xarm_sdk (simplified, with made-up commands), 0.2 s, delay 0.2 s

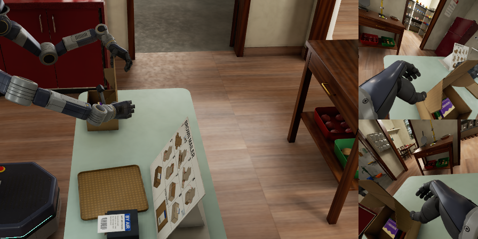R 634 -162 920, -11 84 -52, 99 13 0, 46, tips 15 16 125, 21 77 126, 4 78 125, -12 78 122, -28 80 109. L 636 165 920, -13 -84 -52, -99 15 0, 46, tips 15 -16 125, 21 -77 125, 4 -78 125, -12 -78 122, -28 -80 109. Base. Camera 670 -1763 2054, 11 79 -60, 99 -12 4
right.set_servo_cartesian([634.5, -161.8, 919.9, -180.0, -58.4, 97.4])
right.set_gripper_position(410)
right.move_thumb(15.2, 16.3, 124.8)
right.move_index(21.4, 77.4, 125.5)
right.move_middle(4.2, 77.6, 124.8)
right.move_ring(-12.4, 78.1, 121.8)
right.move_little(-27.7, 80.1, 109.1)
left.set_servo_cartesian([635.7, 165.0, 919.6, 179.6, -58.5, -98.2])
left.set_gripper_position(411)
left.move_thumb(14.8, -16.0, 124.5)
left.move_index(21.0, -77.2, 125.2)
left.move_middle(3.8, -77.8, 125.0)
left.move_ring(-12.4, -77.8, 121.7)
left.move_little(-27.8, -79.7, 109.1)
base.move(0.0, 0.0, 0.0)

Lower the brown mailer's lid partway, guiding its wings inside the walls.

right.set_servo_cartesian([633.1, -162.8, 920.9, -179.6, -58.2, 97.2])
right.set_gripper_position(409)
right.move_thumb(15.3, 16.3, 124.8)
right.move_index(21.4, 77.5, 125.5)
right.move_ring(-12.5, 78.2, 121.9)
right.move_little(-27.5, 79.4, 108.9)
left.set_servo_cartesian([634.7, 164.1, 919.7, 180.1, -58.1, -98.5])
left.set_gripper_position(407)
left.move_thumb(14.8, -16.5, 124.5)
left.move_index(21.0, -76.8, 125.2)
left.move_middle(3.7, -78.4, 125.0)
left.move_ring(-12.5, -78.6, 121.9)
left.move_little(-27.7, -79.3, 108.9)
base.move(0.0, -0.1, 0.0)
